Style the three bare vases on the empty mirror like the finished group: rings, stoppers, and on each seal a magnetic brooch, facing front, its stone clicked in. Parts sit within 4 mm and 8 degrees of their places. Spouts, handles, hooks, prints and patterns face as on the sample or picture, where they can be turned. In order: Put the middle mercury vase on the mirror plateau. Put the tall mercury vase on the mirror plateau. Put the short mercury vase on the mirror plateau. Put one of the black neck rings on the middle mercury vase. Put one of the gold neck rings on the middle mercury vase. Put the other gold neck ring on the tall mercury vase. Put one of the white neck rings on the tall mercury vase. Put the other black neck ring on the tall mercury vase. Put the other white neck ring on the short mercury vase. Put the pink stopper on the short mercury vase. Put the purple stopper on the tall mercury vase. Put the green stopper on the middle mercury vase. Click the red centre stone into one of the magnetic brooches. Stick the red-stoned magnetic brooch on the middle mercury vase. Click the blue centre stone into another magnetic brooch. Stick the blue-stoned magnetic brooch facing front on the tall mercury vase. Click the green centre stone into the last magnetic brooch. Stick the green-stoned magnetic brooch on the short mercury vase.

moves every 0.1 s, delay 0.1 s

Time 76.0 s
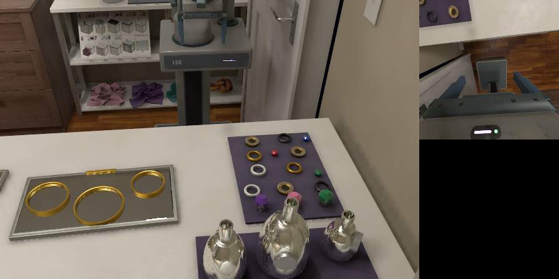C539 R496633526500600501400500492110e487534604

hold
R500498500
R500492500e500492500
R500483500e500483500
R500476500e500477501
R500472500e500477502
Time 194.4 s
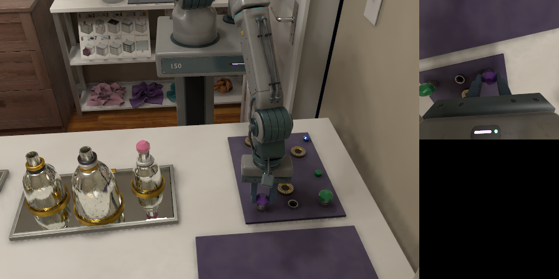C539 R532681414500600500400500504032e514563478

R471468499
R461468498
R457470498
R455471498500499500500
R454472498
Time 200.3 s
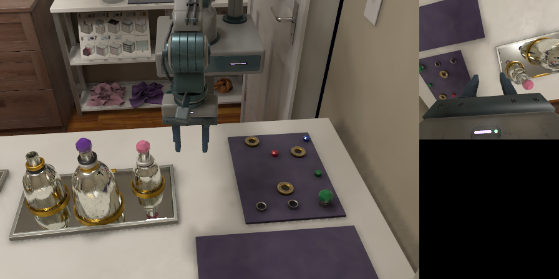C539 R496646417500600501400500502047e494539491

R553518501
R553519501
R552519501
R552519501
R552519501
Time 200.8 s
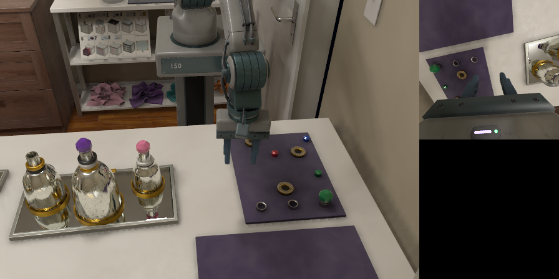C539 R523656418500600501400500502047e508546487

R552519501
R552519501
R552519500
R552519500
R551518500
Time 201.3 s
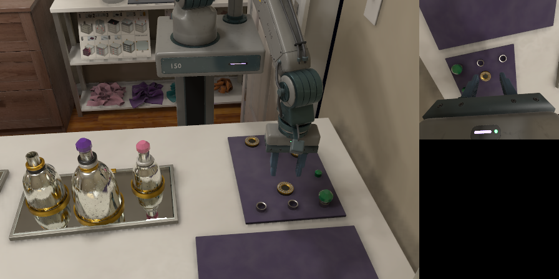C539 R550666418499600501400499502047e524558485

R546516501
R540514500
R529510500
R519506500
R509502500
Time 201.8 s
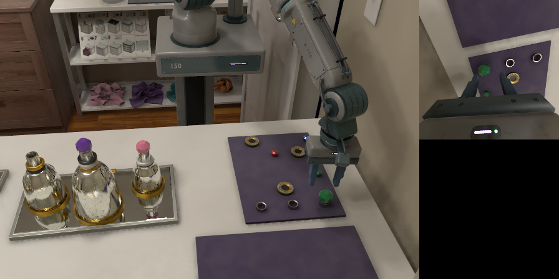C539 R570673418499600500400499502047e534569484

hold
hold
hold
hold
R500507499
R500515499
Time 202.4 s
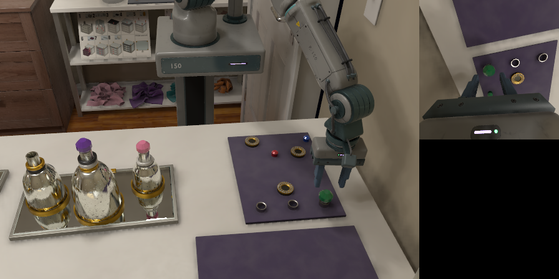C539 R572674418500600500400500502047e534570484

R500521500
R500521500
R500518500
R500513500
R500507500
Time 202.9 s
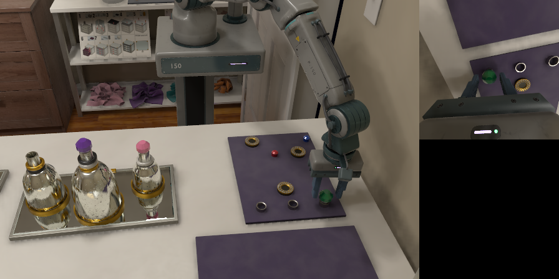C539 R572683418500600500400500502047e535576482

hold
hold
R500499500500500500460
R500500500500500500460
R500500500500500500467
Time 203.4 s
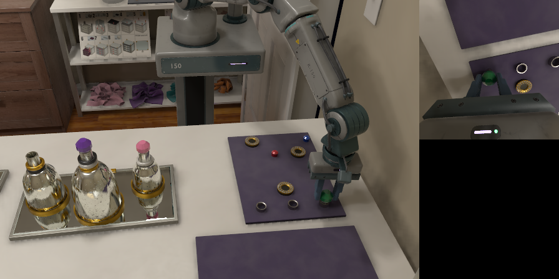C539 R572684418500600500400500502032e536577482

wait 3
R499490500
R496479500
R481470500
R464469502
R454468501
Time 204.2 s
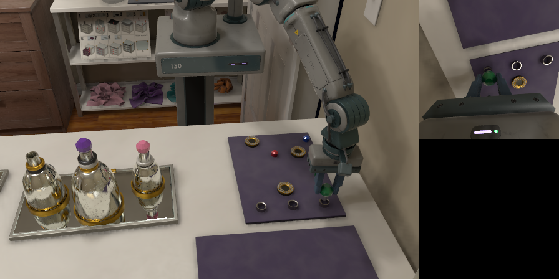C539 R567676418500600500400500502032e531566484

R452469501
R451470501
R450471501
R449471501
R449472501
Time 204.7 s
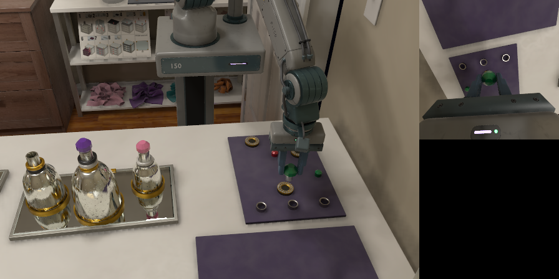C539 R542660418500600500400500502032e516549487

R449473501
R448474501
R448474501
R448475501
R448476500
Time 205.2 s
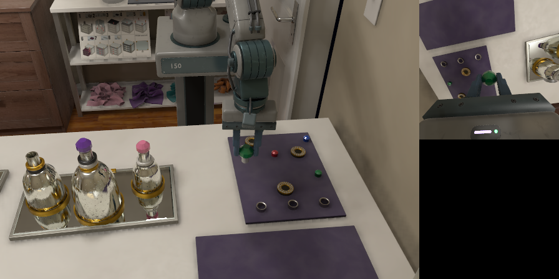C539 R515646419500600500400500502032e501538493

R447477500
R447477500500501500500
R447478500
R446479500
R446481500
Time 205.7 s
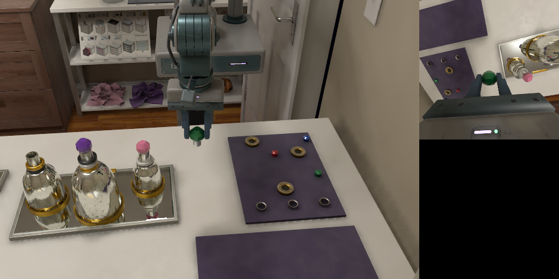C539 R488634419500600500400500503032e488533497

R445482500
R445484500
R444486499
R444488499
R443491498500501500500
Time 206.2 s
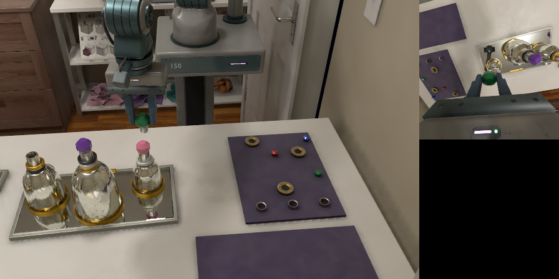C539 R459626419500600500400500503032e476533498

R443494498
R443499498
R443504497
R445513496
R449521496
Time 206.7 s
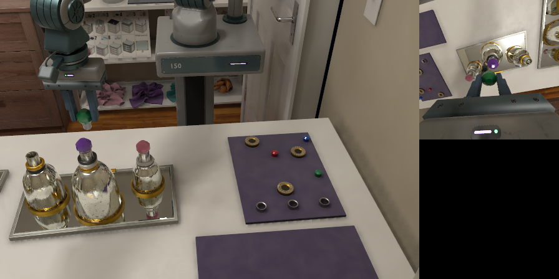C539 R430625418501600501400501503032e462541494

R459528496500501501500
R470531497
R482526498
R491518499
R497509500
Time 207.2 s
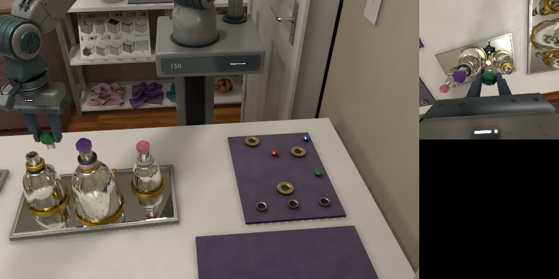C539 R413638416500600501400500504032e453552489

R499504500
hold
hold
hold
R494499503
R485499506
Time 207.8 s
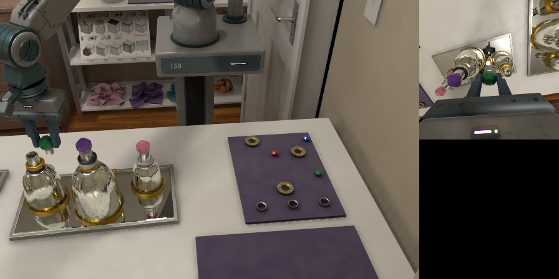C539 R412640416500600501400500504032e453552489

R475500509
R470502511
R474507510
R482513507
R492518503
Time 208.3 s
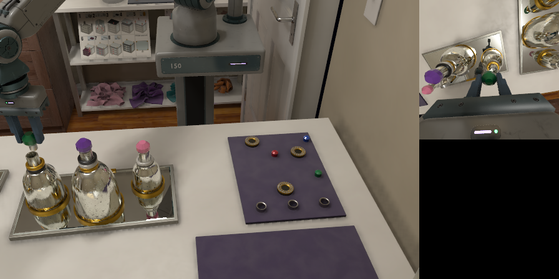C539 R400642421500600501400500504032e446556491

R497519501
R500517501
R500512500
R500507500
hold
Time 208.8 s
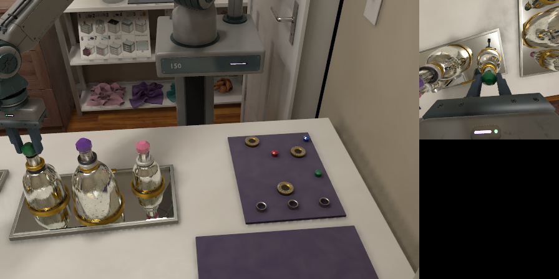C539 R399650422500600501400500504032e445559489

hold
R500500501500500500515
hold
hold
hold
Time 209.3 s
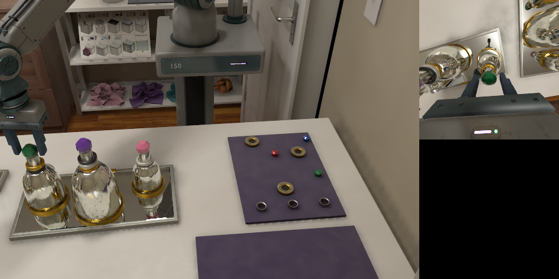C539 R399650422500600501400500504047e445558490

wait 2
R500491500
R500482500499499500500
R495476504496496500500
R488476511493492500484
R478476521491489499500
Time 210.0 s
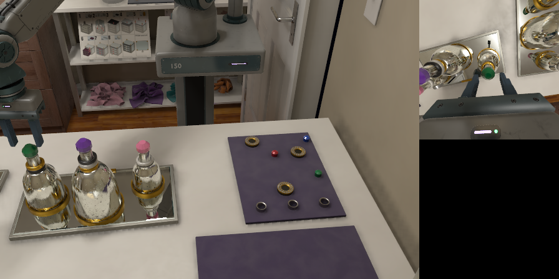C539 R396642424500600495400500499032e444552494

R471477528490487499500
R468480533490488499500
R467483535491489499500
R467485536492489498500
R466488537492489498500
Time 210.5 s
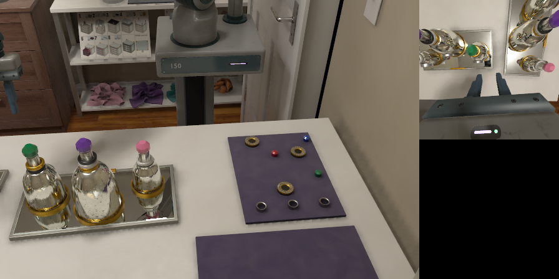C539 R382633438504598481402500480031e436543509

R466490538492490498500
R467492538492491497500
R467493538493491497500
R466496539493491497500
R466497539493491497500
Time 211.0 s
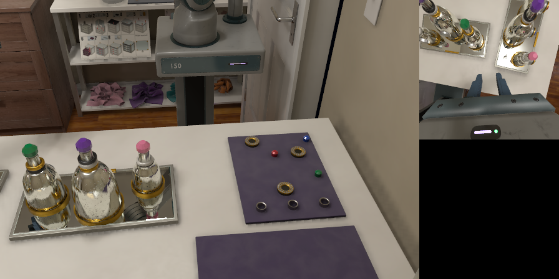C539 R365628458513594469407501463031e424543526

R467499539494491497500
R468500539494491497500
R469501538494492497500
R472502535495493497500
R476503530496494497500
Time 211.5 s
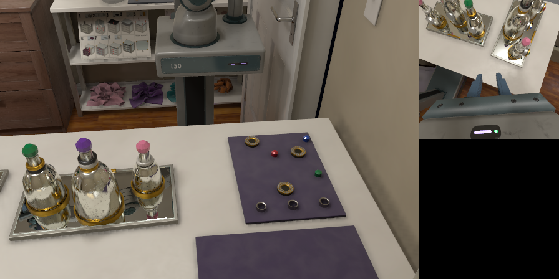C539 R347628480525589461415500448031e409555541

R483503521497495498500
R489503514498497499500
R495501506
R499500502
hold
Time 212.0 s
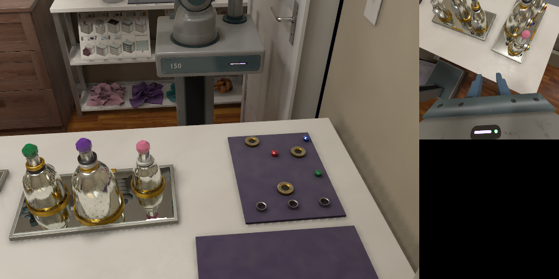C539 R341629486528587459418500443031e405561544

hold
hold
R509502499502499501500
R521505497503498502500
R536507496505498504500
R546509495507499505500
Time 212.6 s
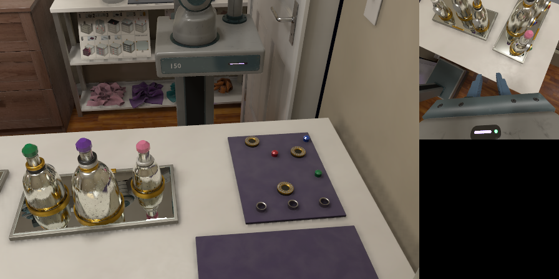C539 R347631486527588462418500442031e410553544

R552510495508500506500
R554511493508500505500
R554511494507501504500
R554511494506503504500
R554511495506504504500
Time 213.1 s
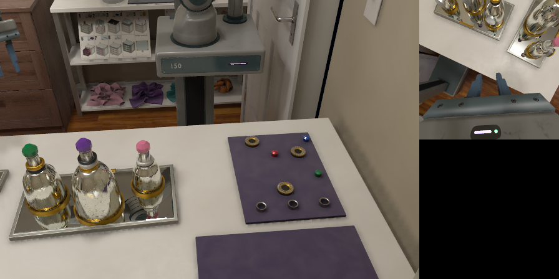C539 R374636483519595473418500443031e428533540

R555511494506504503500
R554511494505505502500
R554512494505505502500
R554511494505506502500
R554511494505507502500
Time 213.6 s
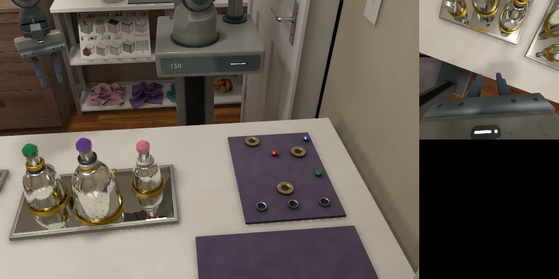C539 R402642480511598481413501450031e443524535

R554511494504507502500
R554512494504508502500
R554512494504508501500
R555512494503509501500
R554511494503509501500
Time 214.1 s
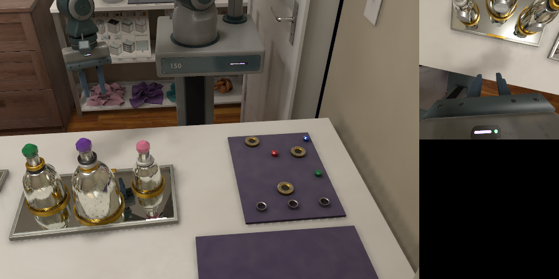C539 R430648476506599487407501463031e458519528

R555511494503510501500
R554512494503510500500
R554513494502511500500
R554512494502511500500
R555512494502511500500
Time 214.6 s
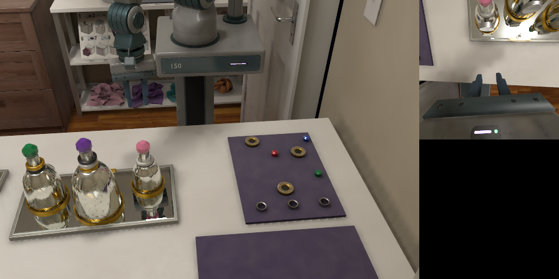C539 R458654473502600491402500481031e473519519

R555512494501512500500
R554513494501513500500
R554513495501513500500
R555513494501513500500
R555513494500513499500
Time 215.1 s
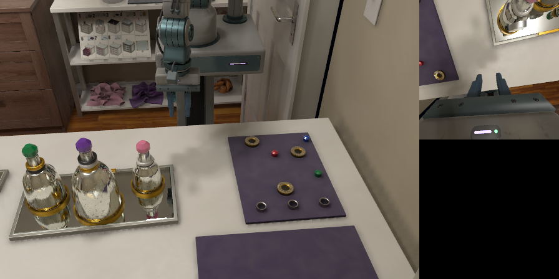C539 R486661470499600494400500503031e493522511

R554513494500514499500
R554513494500514500500
R554514495500514500500
R555515495499515500500
R553515494499516500500
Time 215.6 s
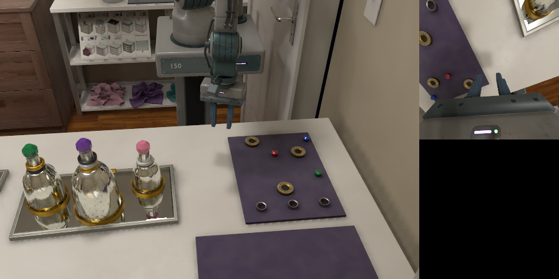C539 R514668467498600494404499528031e516529507

R553515494499516500500
R552516495499515500500e550522508
R547516495498514501500e547523510
R539515496498513501500e539521509
R527513497499509500500e526517505
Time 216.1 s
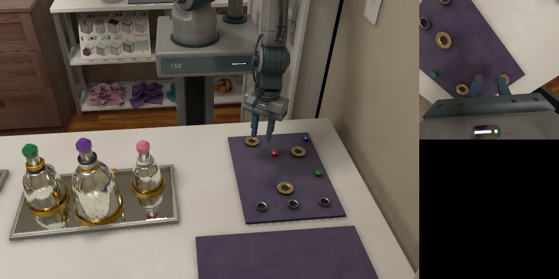C539 R540676464494600492415499553031e540541511

R516510498499506500500e516512502
R508506499e507507500
Re502502500
hold
hold
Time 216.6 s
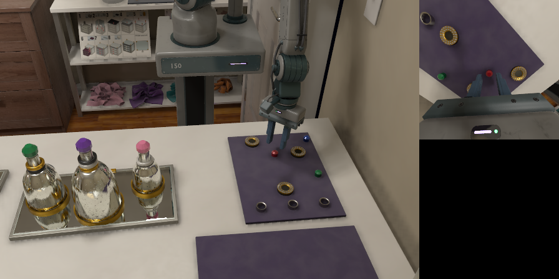C539 R547680464493599492419499559031e545544511

hold
hold
R499505500
R499511500
R500516499
R500516499
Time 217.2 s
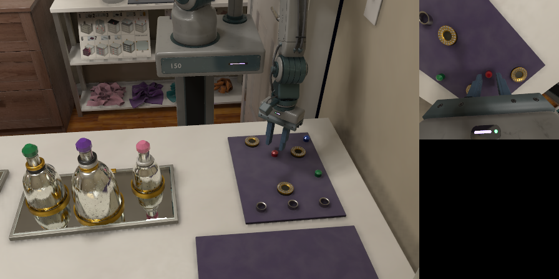C539 R546683464493599492419499559031e545547509

R499514500
R500510501
R500505500
hold
hold
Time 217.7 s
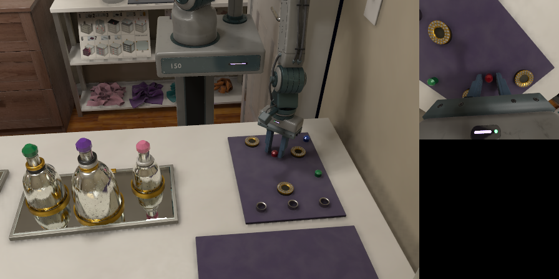C539 R546688463493599492419499559031e546550506

R500500500500500500469
hold
hold
hold
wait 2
R500493500
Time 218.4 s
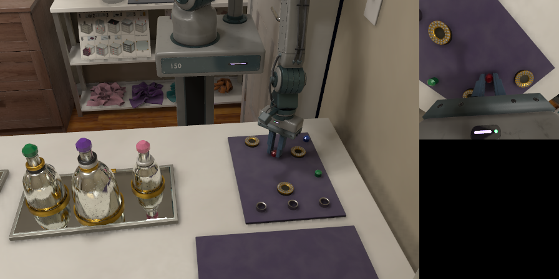C539 R546688463493599492419499559017e546550506

R503487500
R515486500
R526490500
R531493499
R527494500
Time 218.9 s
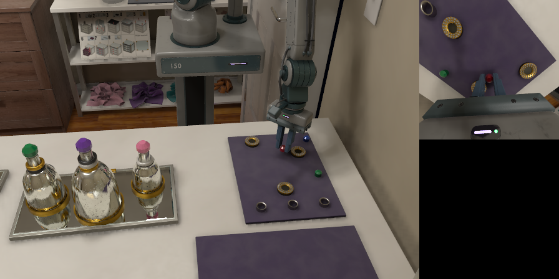C539 R555682463493599492419499559017e550548513

R520496499
R514498499
hold
R502500500
hold
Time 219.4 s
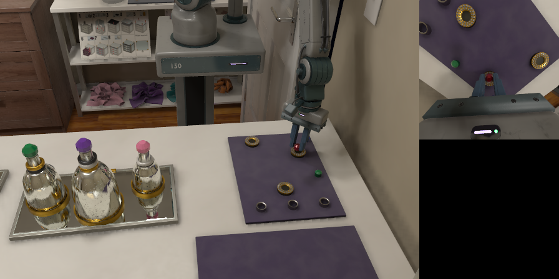C539 R561681463493599492419499559017e554550516

hold
hold
R502501503
R504503506
R505507507
R503510506
